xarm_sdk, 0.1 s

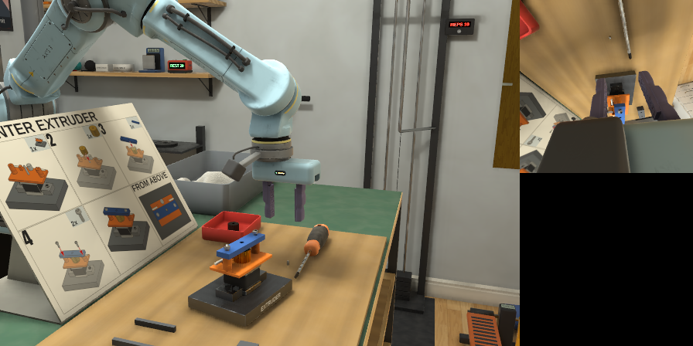R 672 -107 115, 3 0 -100, 99 -14 3, 42. Base. Camera 907 -843 361, -32 92 -23, 94 33 0
arm.set_servo_cartesian([672.3, -106.9, 114.6, 178.2, -0.2, 82.2])
arm.set_gripper_position(493)
base.move(0.0, 0.0, 0.0)

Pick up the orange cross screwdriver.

arm.set_servo_cartesian([682.5, -54.5, 101.6, 177.5, 0.0, 84.7])
arm.set_gripper_position(528)
base.move(0.0, -0.1, 0.0)
